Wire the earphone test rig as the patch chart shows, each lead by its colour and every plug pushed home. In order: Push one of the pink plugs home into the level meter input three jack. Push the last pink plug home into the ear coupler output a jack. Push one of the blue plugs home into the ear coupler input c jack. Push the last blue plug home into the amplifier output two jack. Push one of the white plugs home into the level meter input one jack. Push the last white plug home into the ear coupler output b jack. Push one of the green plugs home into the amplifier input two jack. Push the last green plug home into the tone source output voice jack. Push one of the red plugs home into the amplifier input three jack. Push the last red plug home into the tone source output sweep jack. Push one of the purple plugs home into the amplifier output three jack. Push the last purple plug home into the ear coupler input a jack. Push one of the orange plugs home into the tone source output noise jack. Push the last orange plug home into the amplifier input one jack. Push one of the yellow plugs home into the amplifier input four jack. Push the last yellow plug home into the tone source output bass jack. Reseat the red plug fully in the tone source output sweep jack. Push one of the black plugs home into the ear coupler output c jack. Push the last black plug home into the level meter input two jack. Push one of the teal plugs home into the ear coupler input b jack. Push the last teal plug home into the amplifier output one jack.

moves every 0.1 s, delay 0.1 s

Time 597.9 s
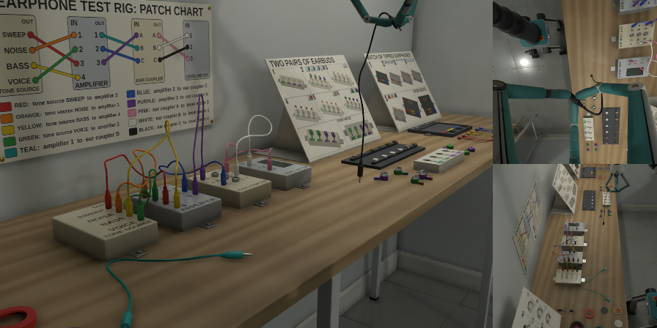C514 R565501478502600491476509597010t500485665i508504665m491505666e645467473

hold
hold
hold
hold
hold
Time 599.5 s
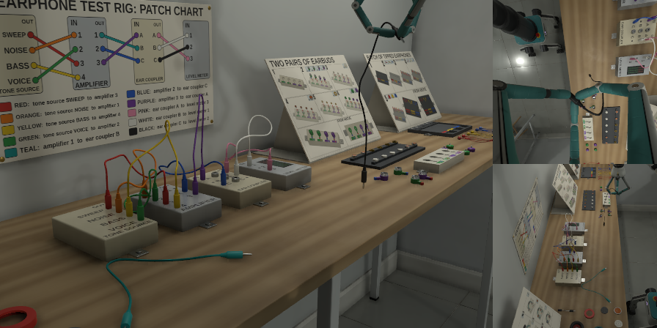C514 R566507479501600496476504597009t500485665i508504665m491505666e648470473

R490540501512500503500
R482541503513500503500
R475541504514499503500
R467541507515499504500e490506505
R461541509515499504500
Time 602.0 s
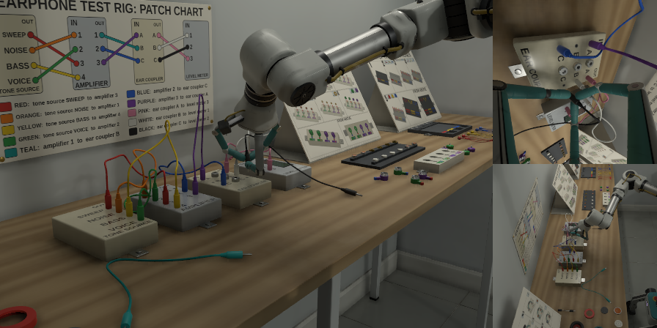C514 R498567504486581557480441578009t500485665i507503665m490504666e596487480

hold
R500499498
hold
Rt500509495i489495495m513493492
hold
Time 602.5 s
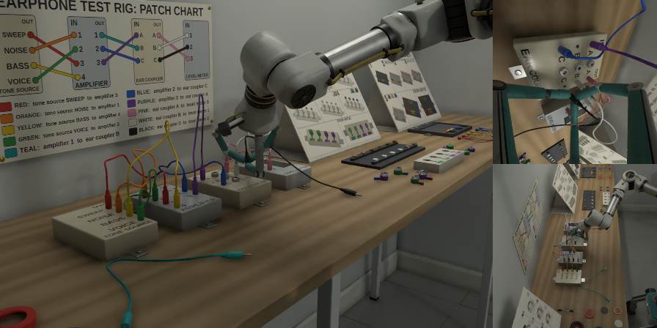C514 R498568504485581557480441578009t500485665i507503665m491504666e596487480

hold
hold
R499500500501500501500
R498502501501501503500
R498505502
R499507502501501503500
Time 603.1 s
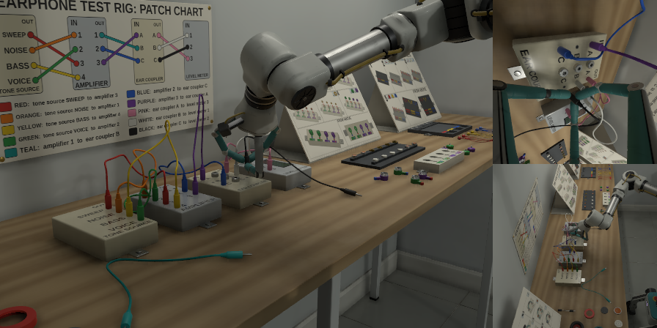C514 R497568504485580557481441578009t500485665i507504665m490504666e596488480

R499506500
R500506497
R501505494500500501500
R502505493
R502506494
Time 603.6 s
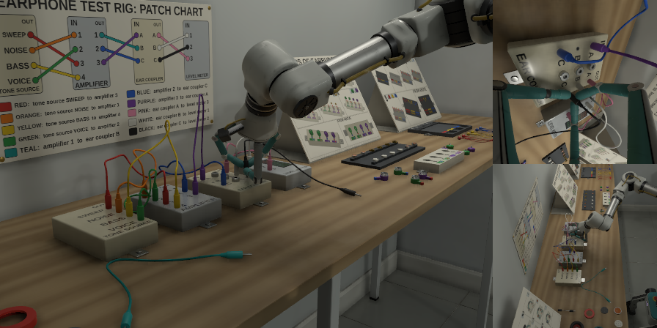C514 R497571504483580558483439578009t500486665i507504665m491505666e596490480

R501508495
R500508497
R500507498t500506498i489494494m511493495
R501506499e499501500
hold
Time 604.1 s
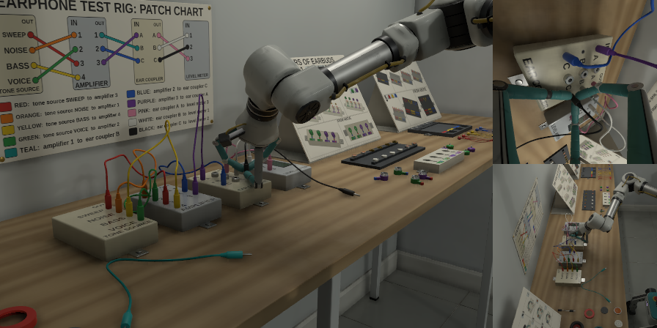C514 R497572503483580558483440578007t500488664i507504665m492505664e596491480

hold
hold
R501504499t500505498i488494493m510492495
hold
hold
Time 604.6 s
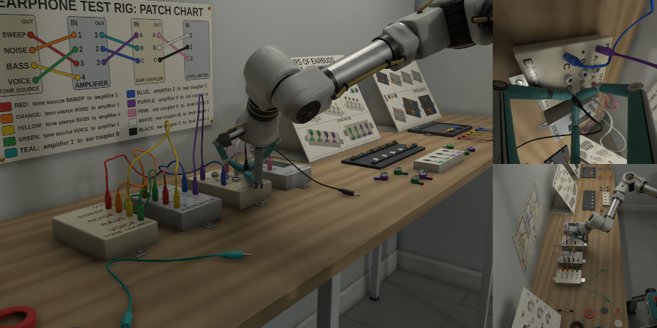C514 R497573503482580558484440578007t500488664i507504665m492506665e596490480

R501503499
R501502499
R502501499
R503501500
R504501500
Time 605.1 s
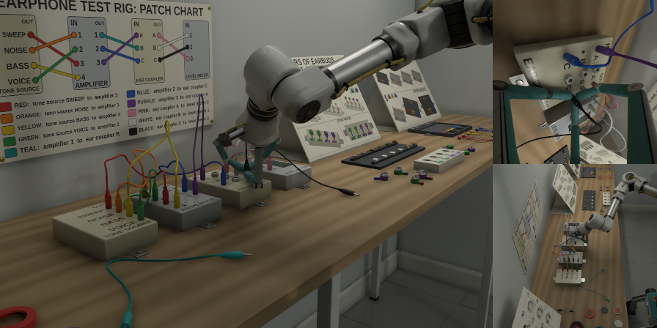C514 R497573503483580558483440578007t500488664i507504665m492505665e596490480

hold
hold
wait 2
R501502499
R500503499
R499504499
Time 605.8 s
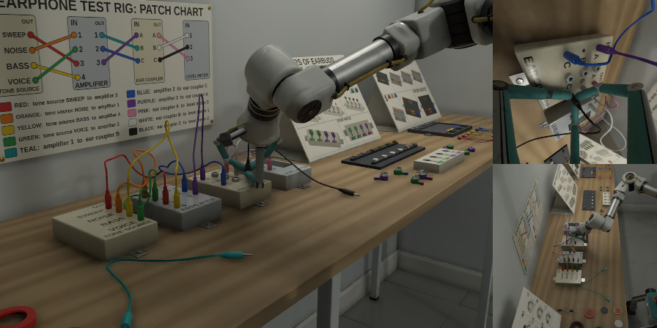C514 R497572503483580558483440578007t500488664i506504665m492505666e596490480

R499505499
hold
R500505499
hold
hold
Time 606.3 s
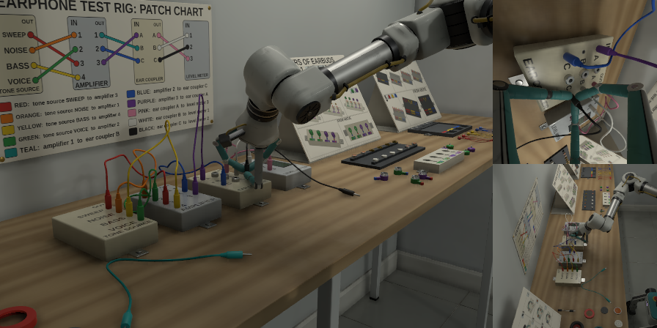C514 R497573503483580558483440578006t500488664i506504665m492505665e596491480

R500499499
hold
hold
hold
R500499499
hold
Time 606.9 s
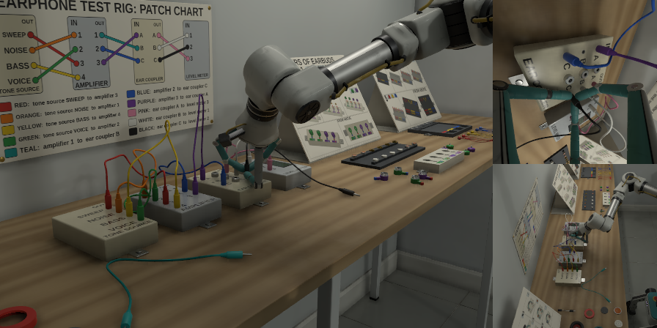C514 R497573503483580558483440578006t500488664i506504665m492505666e596490480

hold
hold
hold
R500499499
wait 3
R500500499t500503499i493497496m507496496
R500502499t500501500i499499500m502499500
R501504499t500499500i501500500m499500500
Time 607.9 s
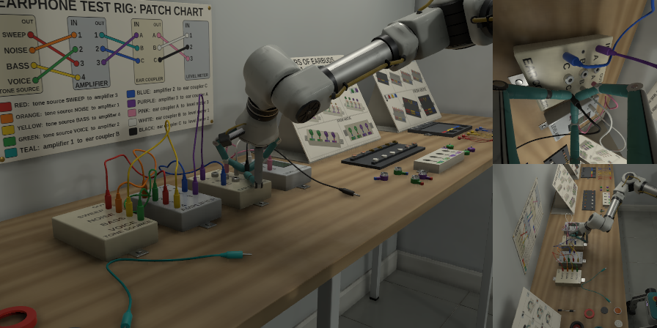C514 R497573503483580558483440578008t500487665i507504665m491505666e596490480

Rt500498500i501500500m499500500
Rt500497500i501501499m499500499
Rt500496501i502501500m498501500
Rt500495502i503502500m497501500
Rt500494502i502501500
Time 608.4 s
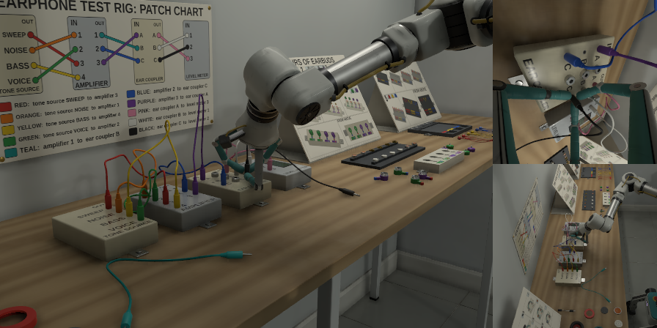C514 R497573503483580558483440578012t500486663i509505665m489506666e596491480

Rt500493503
Rt500493503
Rt500493503
R500501498t500493503
R500500498t500492504
R500499498
R501498497499500499500
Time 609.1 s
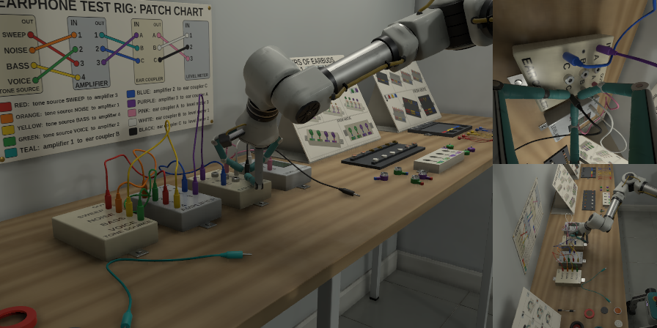C514 R497573503483580558483440578016t500483664i510506665m487507666e596491480

R501497497496500498500t500493504
R502494496492500496500
R502492496486500494500
R502490496483500493500
R502489496484499494500t500501500
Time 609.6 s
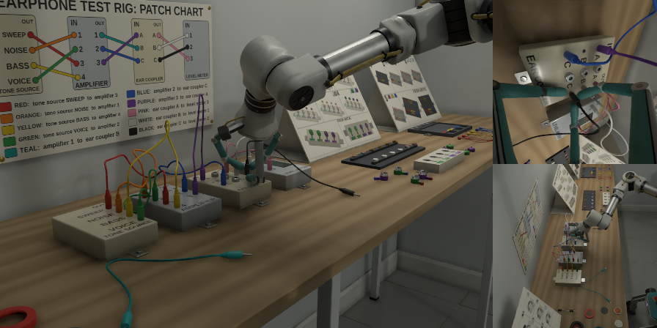C514 R498572502487586549481449584021t500477667i510506665m487507666e596489480

R501491496487499495500t500506498i501501500m499501500
R501494496t500508498
Rt500505499i503502501m498501500
Rt500501500i504502501m498501500
Rt500498502m499501501
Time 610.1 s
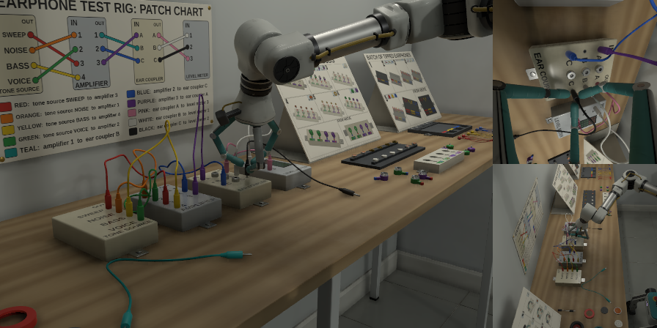C514 R498570500491593537478462590020t500484666i513508666m485508667e595486480

R500498499i502501501
Ri501501501
hold
Rt500502500i499499501m501499500
Rt500505500i496497500m504498500
Rt500505500m504498500
Rt500505500i496498500m504498500
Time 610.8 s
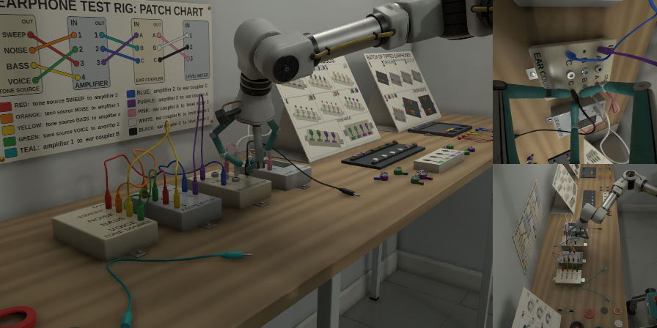C514 R498570500491593537478462590017t500486667i513507667m487507667e595486480

Rt500505500i496498500m504498500
Rt500504500i496498500m504498500
Rt500503498i496498498m504498498
Rt500506494i491495493m510495493
Rt500507494i489494492m511494492
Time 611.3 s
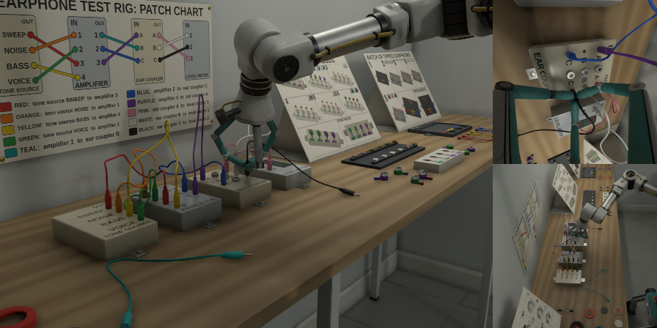C514 R498570500491593537478462590006t500492666i509505667m491505667e595486480

Rt500507496i489494493m511494493
Rt500508496i486493492m514493492
Rt500509495i485492491m514492491
Rt500508495
Ri486493491m514493491
Rt500508496
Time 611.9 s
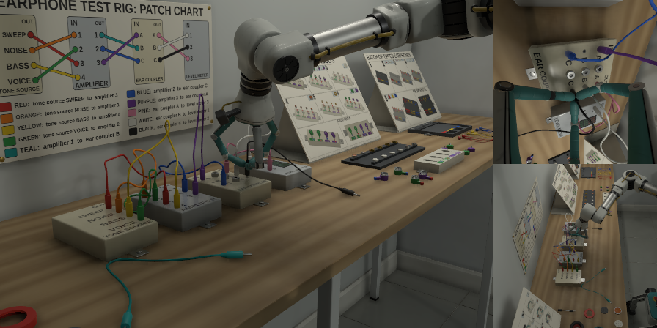C514 R498570500491593537478462590005t500493665i509504666m491505666e595486480

R500500498m514493492
R500501498
R500504498e500501500
R500507498e500502500
R501510498t500506497e499503500
R501512498
R501514498
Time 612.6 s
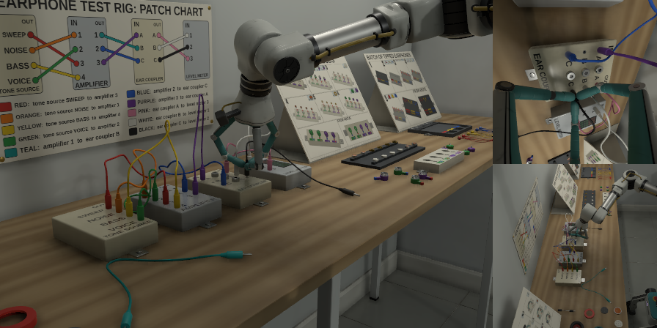C514 R498571500491592537478462590005t500494664i509505666m491505666e595486480

R501514498
Rt500506497i485491491m516491491
Rt500509495i485490491m516490490
Rt500509495i484489490m517489489
Rt500509495i483489490m518489489
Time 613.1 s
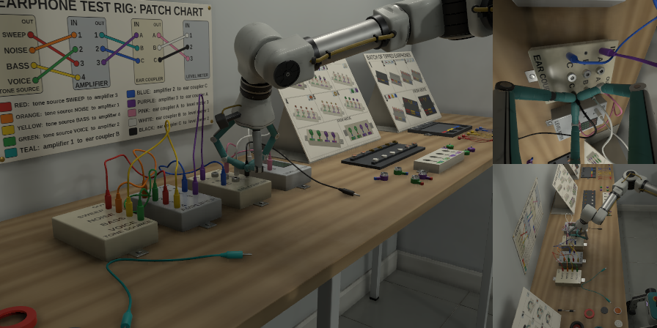C514 R498572500491592537478462590005t500495662i508506665m491506665e595487480

hold
R502507498t500510495i482488489m519488488
Rt500508496i485490491m516490491
R502505498t500503498i493495497m507495497
R502504498t500499500i500500501m500500501
R502502498
R501499498t500497500i501501500m499501500
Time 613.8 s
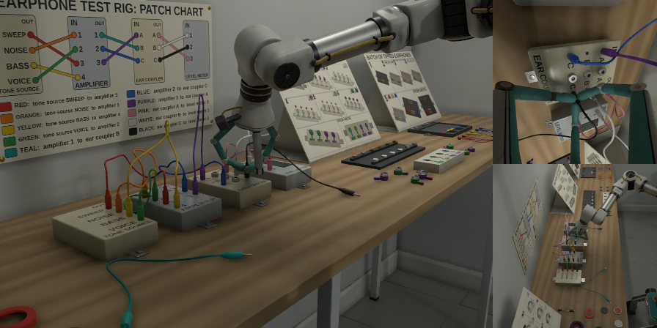C514 R498573500491593537478462590005t500495661i509507665m490506666e595487480

R501492499t500497500i501501499m499501499
R501488499t500494501i503502500m496502500
R500484499t500487504i510505501m490505501
R500483499499500500500t500482504i514507501m487507501
R500483500493500498500t500480514i516508513m485508514
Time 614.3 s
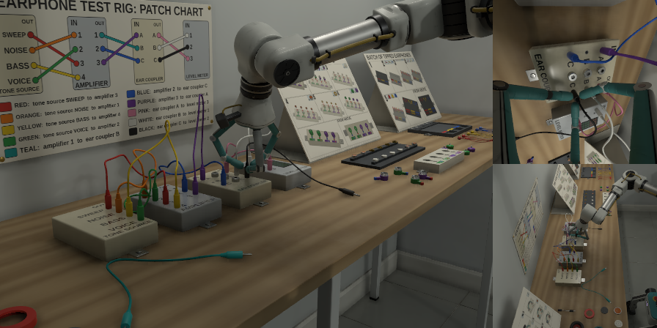C514 R499571500491593537478462590019t500487663i514509666m485509666e595486480

R500484502486500496500t500481528i515508528m485509529
R499485503481501495500t500483530i508504527m490506527
R498486503477500494500t500487518i512507517m490506515
R499487503477500495500t500485507i513508507m487507506e482497496
R499489502479500495500t500488502e479499495
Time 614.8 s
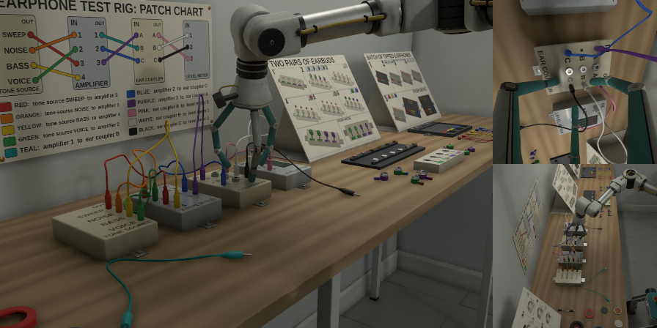C514 R499566500496598520477479595074t500456698i537521697m462522697e593484479

R499491501485500497500m494503501e483500496
Re489501497
R500497498
hold
hold
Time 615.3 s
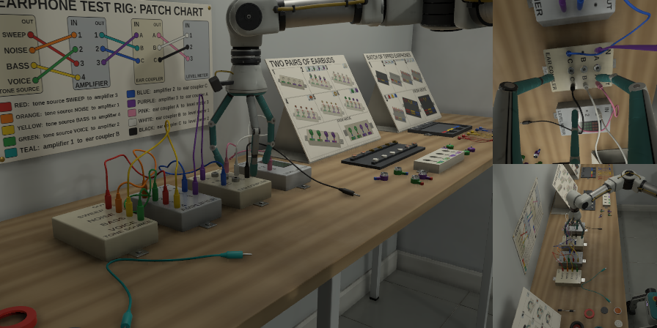C514 R499563500500600501476499597098t500444700i548528700m452528700e589483478

hold
R500498499
R500496499
R500494499
R500492499
R501491498
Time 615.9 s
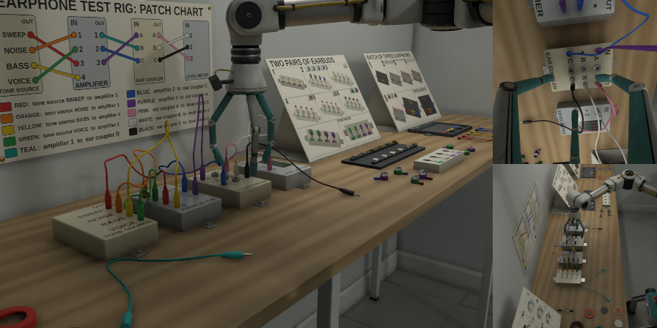C514 R498562500500600501476499597099t500444700i548528700m452528700e589483478

R501491498
R501491498
R501491499
R500491499
R500491499
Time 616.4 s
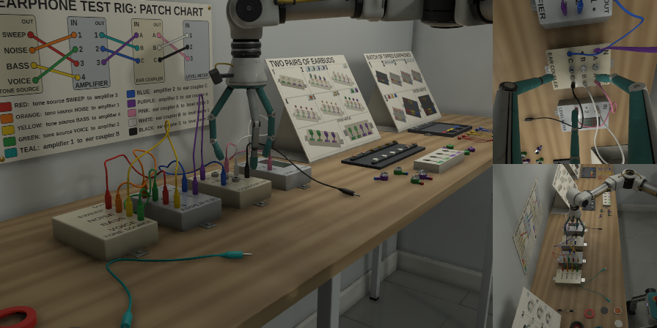C514 R499559500500600501476499597099t500444700i548528700m452528700e589482478

R500491499
R500491498
R500491498
R500491498
R500491499
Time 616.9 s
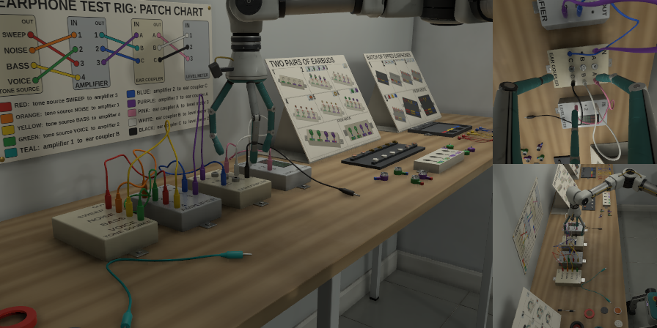C514 R499557500500600501476499597099t500444700i548528700m452528700e589481478

R501491499
R501491499
R500491498
R500491498
R500491498
